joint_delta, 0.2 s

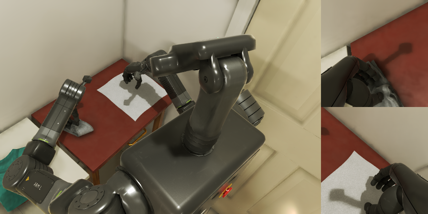R joints 23 15 0 100 22 -85 -8, 521 -263 846, 0 0 -100, 98 21 0, 38, tips 15 20 124, 21 73 126, 4 73 125, -13 74 122, -27 75 109. L joints 54 14 -62 81 32 -95 79, 507 50 811, -28 -13 -95, -86 -41 31, 24, tips 15 -27 125, 21 -66 126, 4 -65 127, -14 -68 123, -29 -69 111. Torso joints 309. Base. Camera -116 290 1699, 41 -51 -76, -66 -74 14

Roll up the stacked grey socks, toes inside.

R500500500500500501500499t500500500i500500500m500501501r500500500l500500500 L499509461543418502543519t500510500i500491499m500489499r501493499l501493499 B500500500
